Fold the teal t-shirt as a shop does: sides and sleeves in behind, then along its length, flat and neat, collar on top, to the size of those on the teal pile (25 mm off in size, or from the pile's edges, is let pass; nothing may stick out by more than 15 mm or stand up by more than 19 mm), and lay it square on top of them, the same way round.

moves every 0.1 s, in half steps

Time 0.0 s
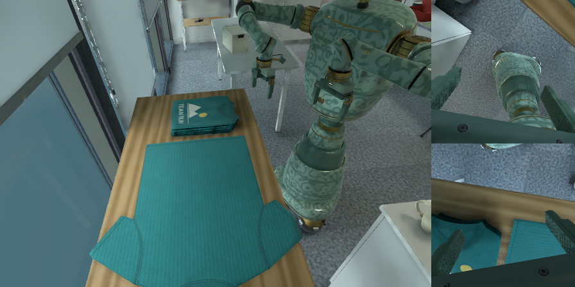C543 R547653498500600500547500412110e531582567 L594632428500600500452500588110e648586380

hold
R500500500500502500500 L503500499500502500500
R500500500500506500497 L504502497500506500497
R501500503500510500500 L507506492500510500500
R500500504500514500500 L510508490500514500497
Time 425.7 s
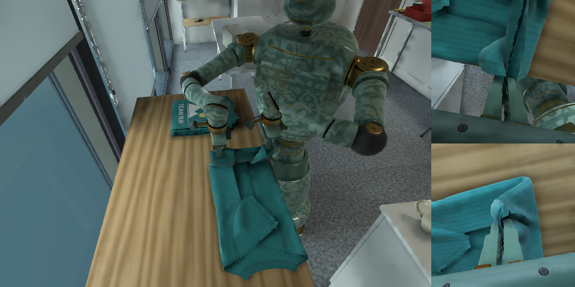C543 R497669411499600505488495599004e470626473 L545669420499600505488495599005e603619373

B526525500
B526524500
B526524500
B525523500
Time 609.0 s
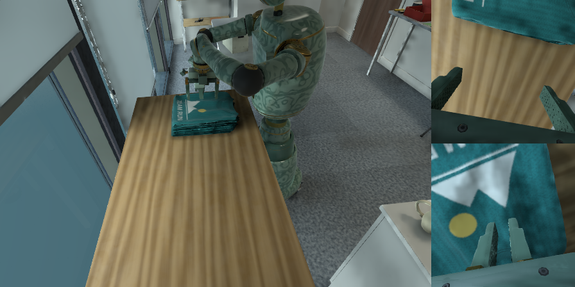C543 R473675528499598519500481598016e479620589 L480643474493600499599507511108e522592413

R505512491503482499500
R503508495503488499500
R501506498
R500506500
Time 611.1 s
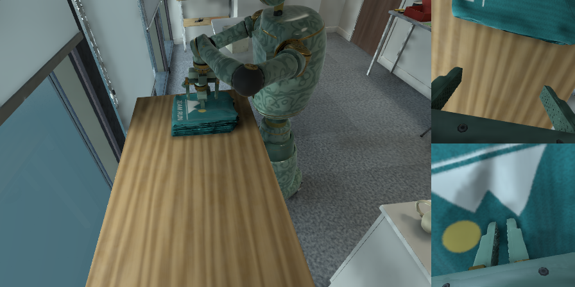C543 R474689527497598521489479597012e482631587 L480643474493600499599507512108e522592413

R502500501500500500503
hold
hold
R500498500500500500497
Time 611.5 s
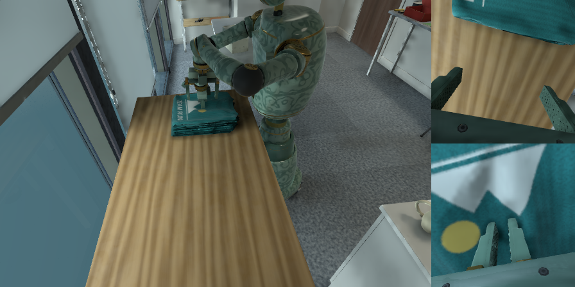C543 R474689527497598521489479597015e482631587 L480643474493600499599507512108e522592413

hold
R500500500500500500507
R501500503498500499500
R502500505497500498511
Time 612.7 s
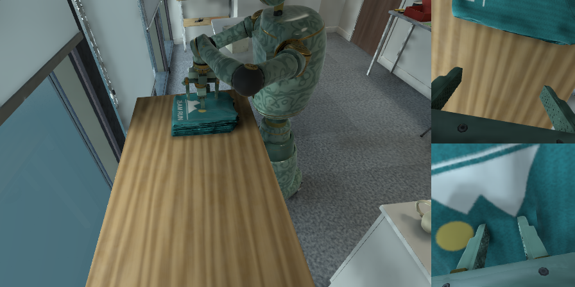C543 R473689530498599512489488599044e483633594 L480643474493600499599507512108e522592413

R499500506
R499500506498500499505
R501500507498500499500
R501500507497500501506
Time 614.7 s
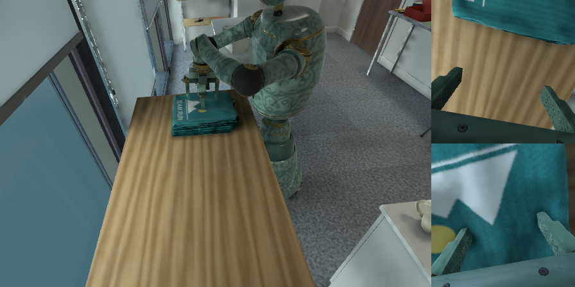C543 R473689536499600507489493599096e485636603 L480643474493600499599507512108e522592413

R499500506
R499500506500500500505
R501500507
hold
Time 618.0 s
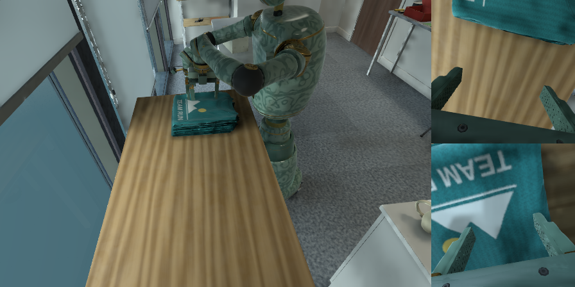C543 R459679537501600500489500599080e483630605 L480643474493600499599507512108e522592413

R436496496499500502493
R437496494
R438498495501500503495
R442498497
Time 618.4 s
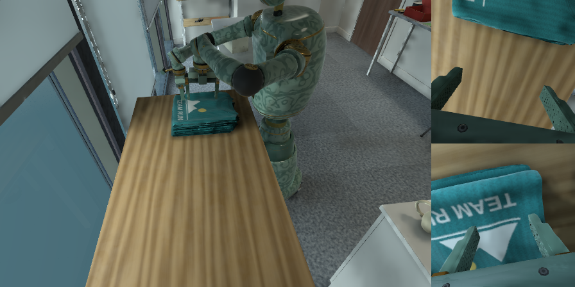C543 R445679537500600500489500599068e481629599 L480643474493600499599507511108e522592413

R449496497
R460498498
R475500500
R487502499
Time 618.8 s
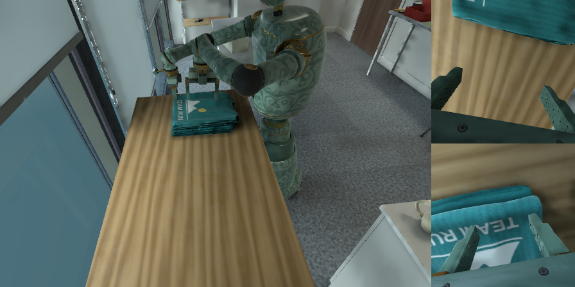C543 R437678536500600500488500599068e481628593 L480643474493600499599507511108e522592413

R496504500499500502497
R500510500
R503514499
R501518498
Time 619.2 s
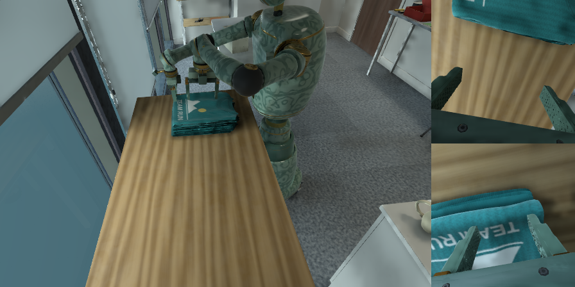C543 R436681536500600500488500599065e481629593 L480643474493600499599507511108e522592413

R500518500
R500518500
R502518501
R502518501
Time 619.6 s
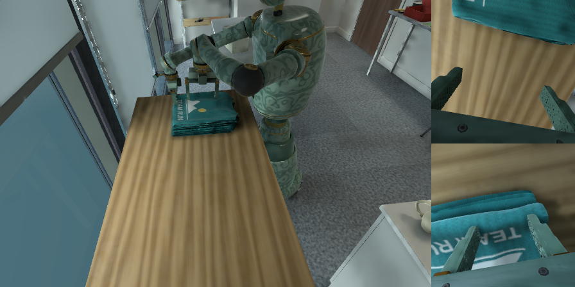C543 R436685536500600500488500599065e482631592 L480643474493600499599507512108e522592413

R500518500
R500518500
R500516500
R500512500
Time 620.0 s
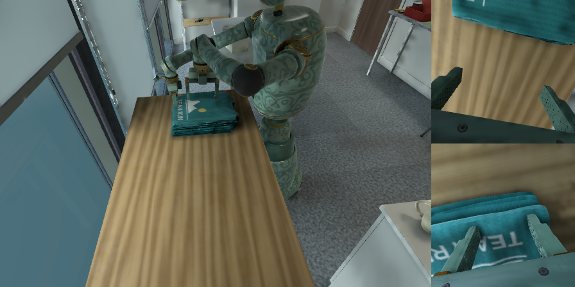C543 R436689536500600500488500599065e483633591 L480643474493600499599507512108e522592413

R500508500
hold
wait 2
R502502501
R502504501
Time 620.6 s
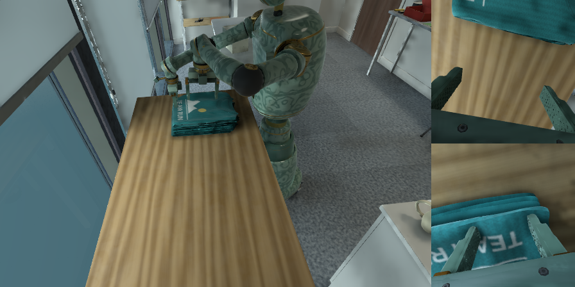C543 R436690536499600500488500599065e483633591 L480643474493600499599507512108e522592413

hold
hold
R500502500
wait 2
R502504501
R502506501
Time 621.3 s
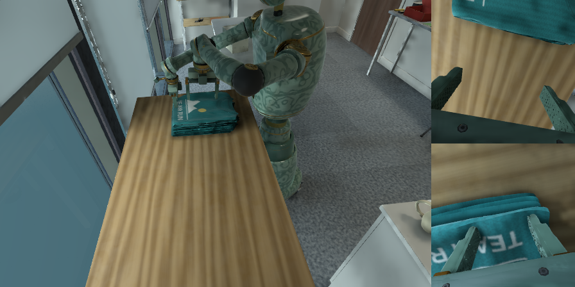C543 R436690536499600500488500599065e483633591 L480643474493600499599507511108e522592413

hold
hold
R500496500
R500488500
R500478500
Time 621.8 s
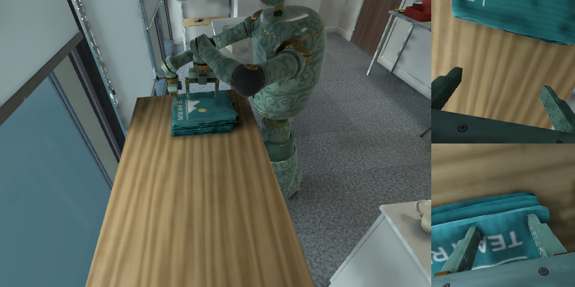C543 R436689536499600500488500599065e483633591 L480644474493600499599507512108e522592413

R502468501
R502464501
R500466500
R500472500
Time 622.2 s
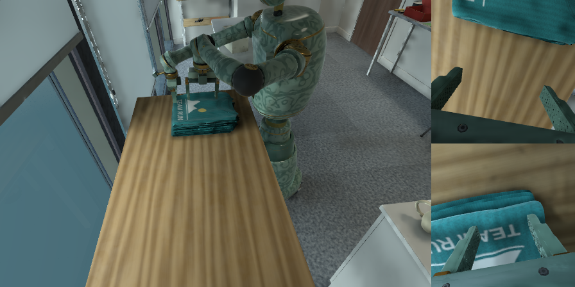C543 R436682536499600500488500599065e481630592 L480643474493600499599507512108e522592413

R502478501500500500503
R503482502500504500500
R507488504500508500500
R512488507500514500500
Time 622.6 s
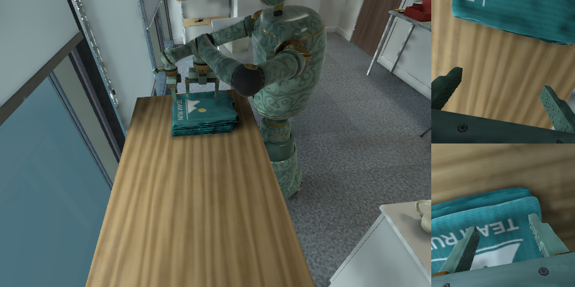C543 R437679537499600500492500600068e481628593 L480643474493600499599507512108e522592413

R517484510500520500505
R521478512498528499500
R523474515497532501504
R525470516499534502500
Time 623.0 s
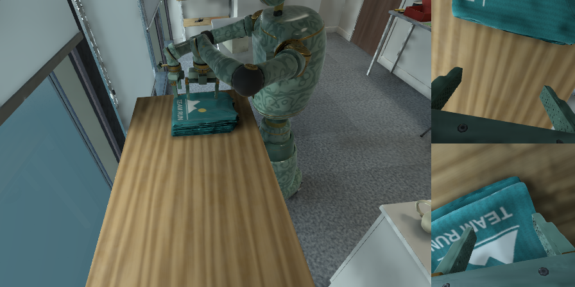C543 R441674539498600499513501599077e481626599 L480643474493600499599507511108e522592413

R527470517500536500503
R527470517498538499500
R528470516498538499504e501484530
R530470517500536500500
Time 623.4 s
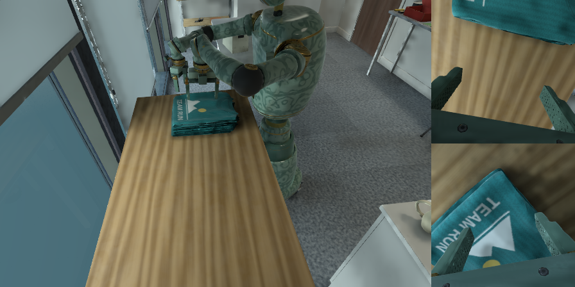C543 R447668543498600498540502592084e481622606 L480644474493600499599507512108e522592413

R527470517499536502504
R527470517499536502500
R527470517498536499503
R528470516498536499500
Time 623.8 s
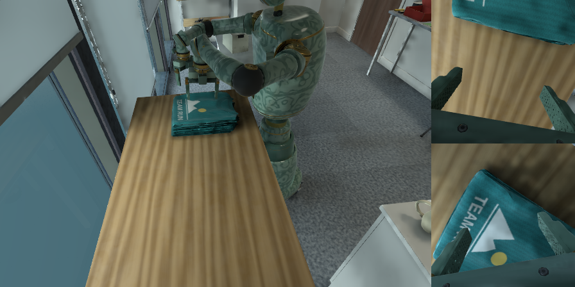C543 R452661546496600498562504578091e481616613 L480643474493600499599507512108e522592413

R527470517498536499504
R527470517499536502500
R527470517499536502504
R528470516498536499500
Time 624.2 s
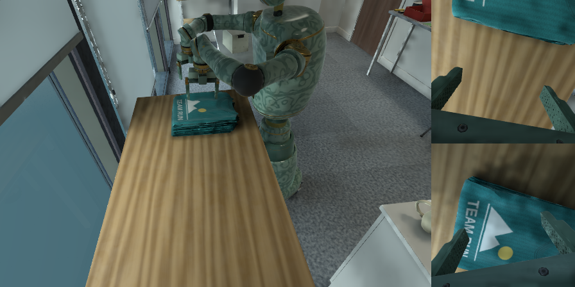C543 R458655550494600498581506559099e482609618 L480643474493600499599507512108e522592413

R528470516498538499503
R527470517500538500500
R527470517500536500504
R525470516499534502500
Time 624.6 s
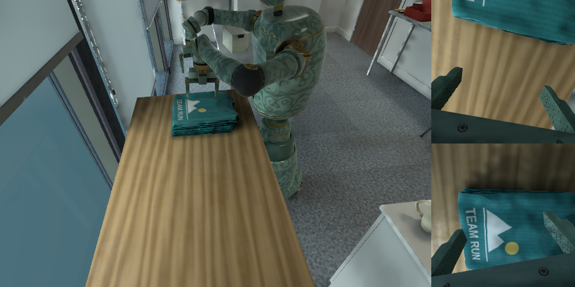C543 R463650553494600499592506538106e484602623 L480643474493600499599507512108e522592413

R525472516497534501500
R522476514498530499500
R519480511500524500503
R512486507500516500500
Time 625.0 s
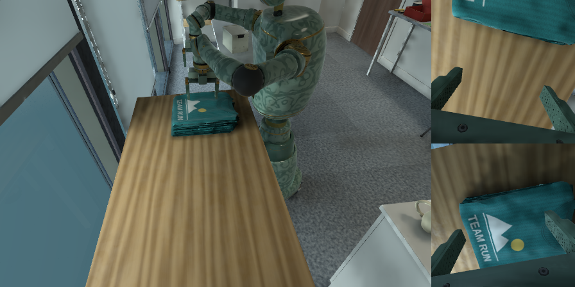C543 R467645556493600499598507516109e486596626 L480643474493600499599507512108e522592413

R509490505500510500500
hold
R502498501500502500500
hold
hold
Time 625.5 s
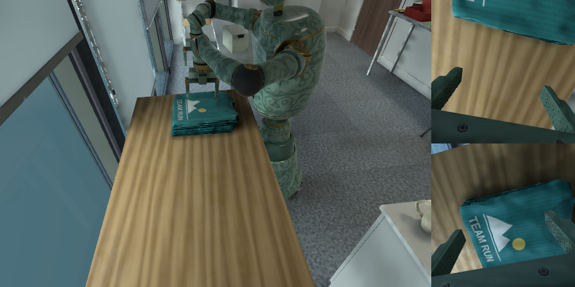C543 R468643556493600499599507511109e486594627 L480643474493600499599507512108e522592413

B497500500
B487500500
B472500499
B458500498
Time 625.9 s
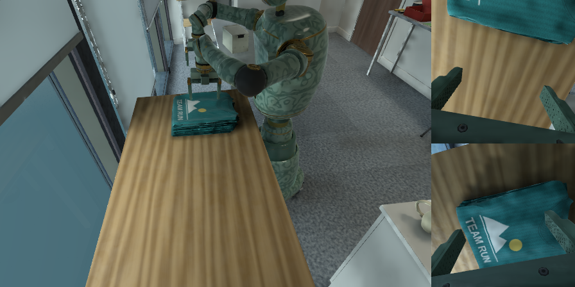C543 R471644556493600499599507511109e492594628 L483644474493600499599507512108e528592413

B448501498
B441501498
B438501498
B440500499
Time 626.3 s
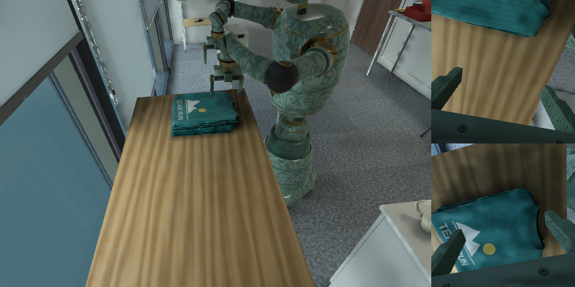C543 R498643560493600499599507511109e516594631 L509644478493600499599507511108e551592417

B447500499
B456500499
B468501499
B483500499
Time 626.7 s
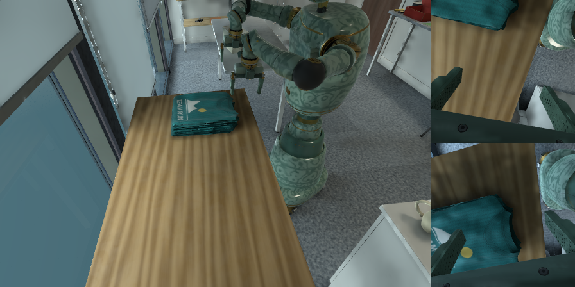C543 R517643563492600499599508511109e535594634 L528643481492600499599508511108e569592419

hold
hold
hold
hold
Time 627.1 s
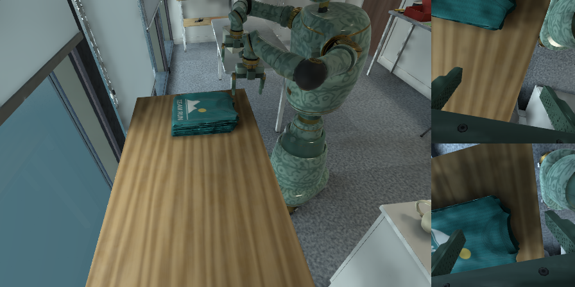C543 R517644564493600499599507510109e537594634 L528644481493600499599507510108e570592419

hold
hold
hold
hold
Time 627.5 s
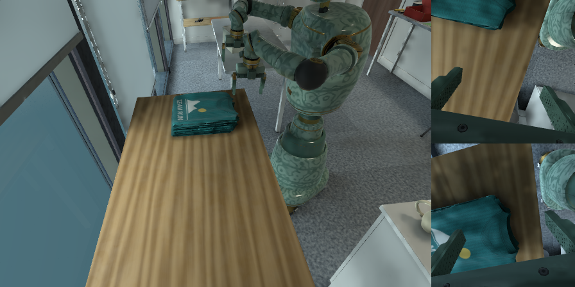C543 R518643563493600499599507510109e537594634 L529644481493600499599507510108e570592419

hold
hold
hold
hold
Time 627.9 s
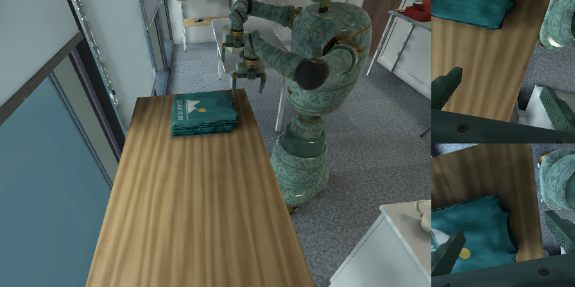C543 R518643563493600499599507510109e537594634 L529643481493600499599507510108e570592419

hold
hold
hold
hold
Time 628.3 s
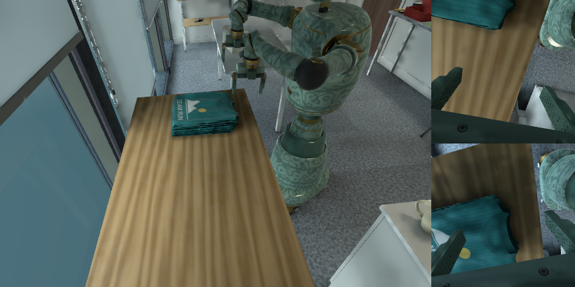C543 R518643563493600499599507510109e537594634 L529643481493600499599507510108e570592419

hold
hold
hold
hold
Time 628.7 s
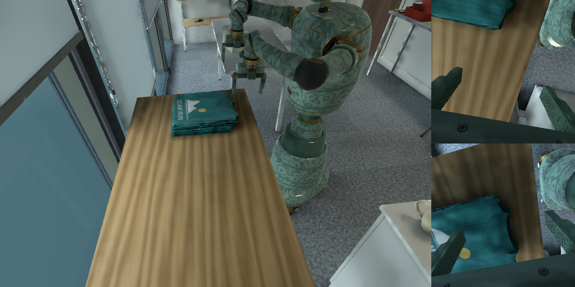C543 R518643563493600499599507510109e537594634 L529643481493600499599507510108e570592419

done
